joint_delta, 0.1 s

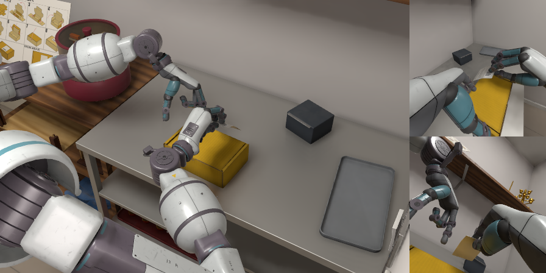R joints 56 49 -60 126 -42 -64 87, 717 -137 177, 85 2 -53, 53 0 85, 0, tips 22 49 153, 30 65 154, 6 68 154. L joints 81 32 -56 94 81 -72 20, 714 -15 145, -41 -27 -87, -75 65 15, 68, tips 21 2 153, 22 -118 155, 9 -55 93. Torso joints 473. Base. Camera -144 -808 1085, 58 48 -66, 63 -78 -2

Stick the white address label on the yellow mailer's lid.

R492497491514491493496500t501506498i499495498m500498499 L500499500499500500500499t500500500i500500500m500500499 B500500500
